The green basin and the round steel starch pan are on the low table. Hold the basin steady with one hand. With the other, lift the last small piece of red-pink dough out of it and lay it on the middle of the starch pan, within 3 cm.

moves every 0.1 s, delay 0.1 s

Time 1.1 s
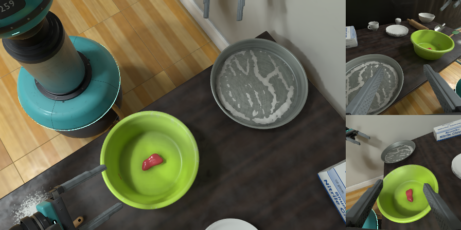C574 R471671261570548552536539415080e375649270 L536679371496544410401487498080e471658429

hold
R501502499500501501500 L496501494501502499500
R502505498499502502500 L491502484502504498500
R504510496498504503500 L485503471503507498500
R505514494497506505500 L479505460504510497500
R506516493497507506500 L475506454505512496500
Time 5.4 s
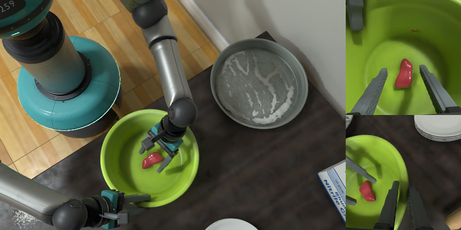C574 R488715253562577513488526404018e393656278 L488727283465587464429500570063e488668368

L500512502
hold
L500502501
hold
L500500500500500500472
hold
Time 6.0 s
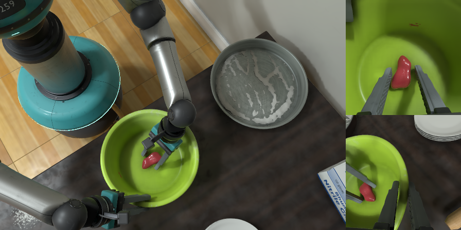C574 R488715253562577513487526404018e393656278 L488731284465587464429500570045e487669368

hold
hold
hold
hold
L500498500
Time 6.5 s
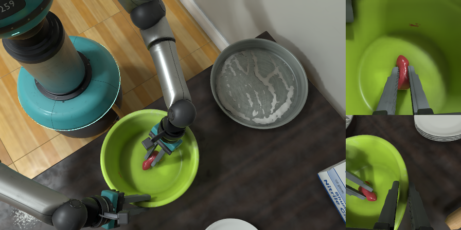C574 R488715253562577513487526404018e393656278 L488731284465586464429500570018e487669368

L500492500
L501482500500499501497
L501470500499497501496
L502462500498493501500
L505463501498489502500
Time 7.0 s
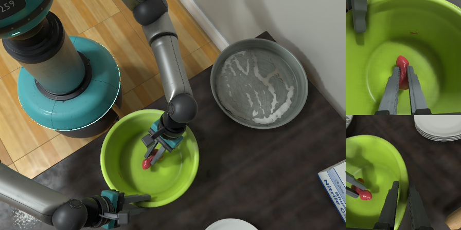C574 R488715253562577513488526404018e393656278 L488721284466586462427501568014e488668370

L504477501498492502500
hold
hold
L502494501500500500503
L504486503500499500500
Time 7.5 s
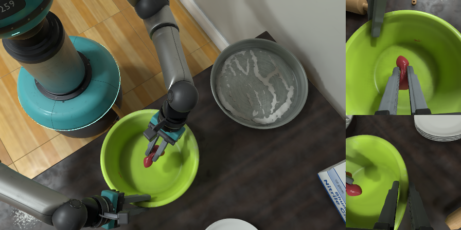C574 R488715253562577513487526404018e393656278 L489713284468584457421500561014e489668374

L510477505498493502500
L514473507496487503497
L513477507497487503500
L509485504498491502500
L505493502499496501500
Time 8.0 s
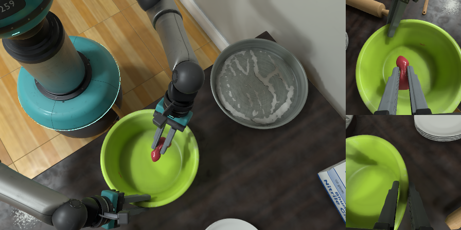C574 R488715253562577513487526404018e393656278 L495701287473582449412500547015e491668380

hold
hold
hold
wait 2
L508499506499496500500
L518499513499491500500
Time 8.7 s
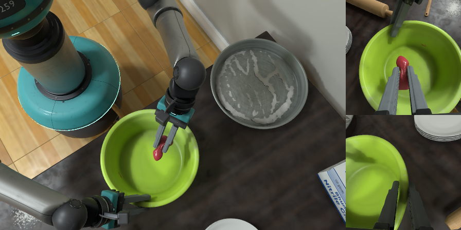C574 R488716253562577513487526404018e393656278 L496700288474581448411500545015e491668381

L530500521499487500500
L538501526500483500500
L541500529500481500500
L541500529499481500500
L541501529499481500500
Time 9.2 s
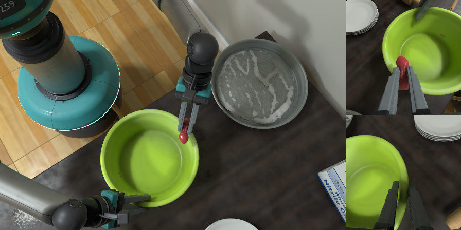C574 R488715253562577513487526404018e393656278 L514700301490580441402500517015e490667393

L541501529499481500500
L541501530500481499500
L541502530500481499500
L540504530499481500503e496497514
L540506530499481500500
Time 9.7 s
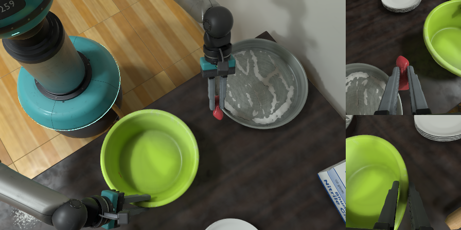C574 R488715253562577513487526404018e393656278 L536701318512579440402501482016e487666404

L540508530500481499497
L539511530500481499500
L539514529499481500500e493506495
L538519528499481500500e490511486
L535525526500481499500e487515477
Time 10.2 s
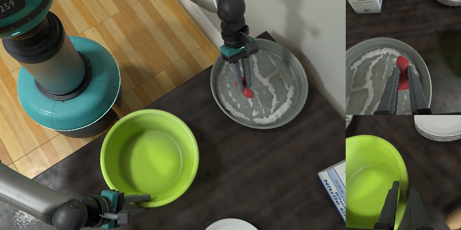C574 R488715253562577513488526404018e393656278 L557707334532578447414500448015e484667406

L530530524500482499500e487515472
L524535519500483500500e487514469
L517538513500484500500e489512467
L510534507500490499500e493507476
L504526503
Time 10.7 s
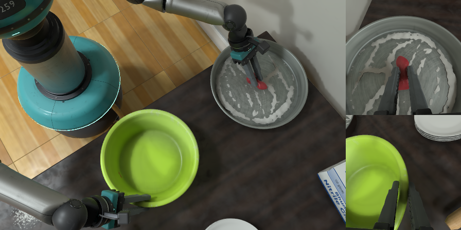C574 R488715253562577513488526404018e393656278 L571725345547578458434499425015e478674392

L502516501
L500509499
hold
hold
hold
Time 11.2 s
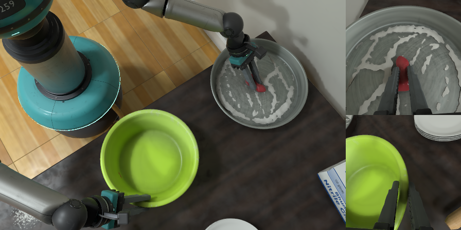C574 R488715253562577513487526404018e393656278 L572730346548577459435500424015e478674388

hold
hold
R500500500500500500529 L499502500500500501538
hold
hold
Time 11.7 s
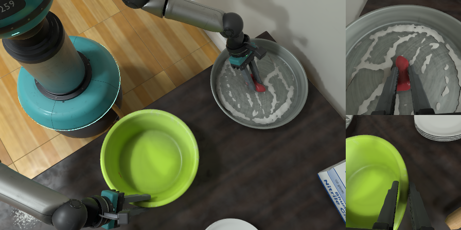C574 R488715253562577513487526404024e393656278 L571731346548578459435499424024e478674388

hold
L501499500
hold
hold
R498494499 L498493501
